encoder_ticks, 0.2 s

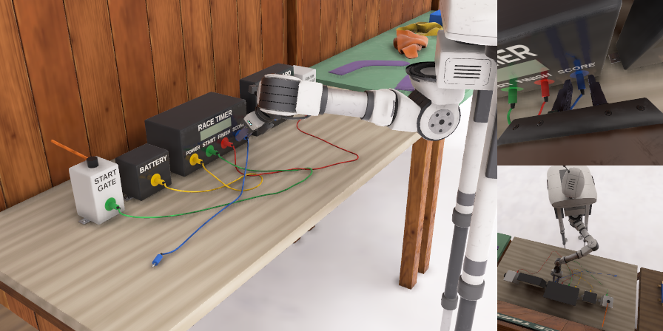R joints -24 103 107 112 131 55 -83, 781 -285 50, 62 -29 -73, -41 -91 1, 31. Torso joints 587. Base. Camera 318 1332 781, 24 -86 -45, -97 -25 -4
1776,3215,3268,3319,3533,2673,1099,31,587,0,0,2048

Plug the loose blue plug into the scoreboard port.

1774,3228,3249,3353,3527,2739,1040,31,587,0,0,2048
